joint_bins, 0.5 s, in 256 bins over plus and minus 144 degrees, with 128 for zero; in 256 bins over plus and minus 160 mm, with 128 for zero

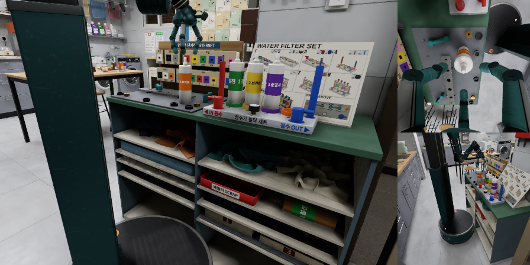R joints -65 4 115 -35 -97 -128, 280 280 985, 0 0 -100, -100 -3 0, 71, tips 0 -44 153, 38 22 152, -38 22 152. Torso joints 824. Base. Camera -57 -603 983, 39 85 -35, 91 -41 2

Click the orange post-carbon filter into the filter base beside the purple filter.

128 127 123 128 133 131 123 128 128 128 128 128 128 128 128 128 128 128 128 128
